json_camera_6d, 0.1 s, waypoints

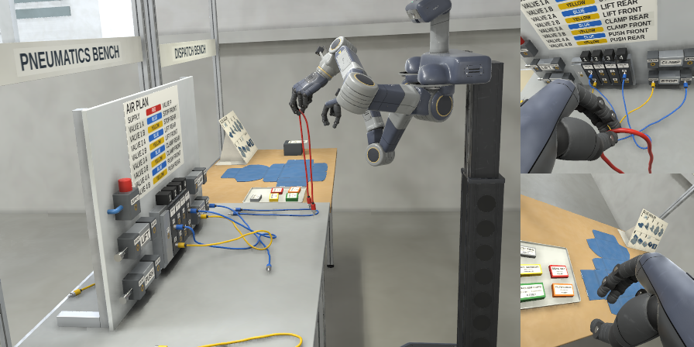R 303 -214 2487, -9 92 38, -68 -34 65, 27, tips 15 26 124, 24 68 126, 6 68 125, -10 40 66, -21 39 59. L 137 -211 1924, -8 84 53, 93 -13 35, 0, tips 14 -45 124, 24 -55 125, 7 -59 125, -10 -43 56, -22 -42 51. Base. Camera 1557, -5 -97 -24
{"right": {"position": [0.303, -0.214, 2.487], "rotation": [-0.726, 0.203, -0.657, -0.681, -0.337, 0.649], "gripper": 0.027, "thumb": [0.015, 0.026, 0.124], "index": [0.024, 0.068, 0.126], "middle": [0.006, 0.068, 0.125], "ring": [-0.010, 0.040, 0.066], "little": [-0.021, 0.039, 0.059]}, "left": {"position": [0.137, -0.211, 1.924], "rotation": [-0.362, -0.524, 0.771, 0.929, -0.134, 0.345], "gripper": 0.000, "thumb": [0.014, -0.045, 0.124], "index": [0.024, -0.055, 0.125], "middle": [0.007, -0.059, 0.125], "ring": [-0.010, -0.043, 0.056], "little": [-0.022, -0.042, 0.051]}, "base": [0.000, 0.000, 0.000]}

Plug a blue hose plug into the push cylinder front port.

{"right": {"position": [0.303, -0.214, 2.487], "rotation": [-0.726, 0.203, -0.657, -0.681, -0.337, 0.649], "gripper": 0.027, "thumb": [0.015, 0.026, 0.124], "index": [0.024, 0.068, 0.126], "middle": [0.006, 0.068, 0.125], "ring": [-0.010, 0.040, 0.066], "little": [-0.021, 0.039, 0.059]}, "left": {"position": [0.136, -0.211, 1.924], "rotation": [-0.349, -0.522, 0.778, 0.934, -0.125, 0.335], "gripper": 0.000, "thumb": [0.018, -0.068, 0.113], "index": [0.022, -0.044, 0.121], "middle": [0.006, -0.048, 0.120], "ring": [-0.010, -0.044, 0.056], "little": [-0.022, -0.042, 0.051]}, "base": [0.000, -0.001, 0.000]}
